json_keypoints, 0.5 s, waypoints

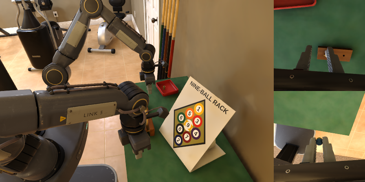R 421 -191 205, 0 0 -100, 38 -92 0, 12. L 483 280 81, 1 0 -100, 13 -99 0, 30. Base. Camera 453 -548 732, -3 78 -62, 100 -1 -7
{"right": {"points": [421.3, -191.1, 324.7, 415.2, -176.3, 204.7, 427.5, -205.9, 204.7]}, "left": {"points": [482.3, 279.4, 201.0, 486.3, 255.2, 81.0, 479.7, 304.7, 81.1]}, "base": [0.0, 0.0, 0.000]}

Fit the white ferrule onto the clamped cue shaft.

{"right": {"points": [421.5, -191.6, 324.5, 417.8, -182.3, 204.5, 425.4, -200.8, 204.5]}, "left": {"points": [453.7, 250.3, 191.4, 456.7, 225.1, 71.5, 450.9, 274.7, 71.3]}, "base": [0.2, 0.2, 0.000]}
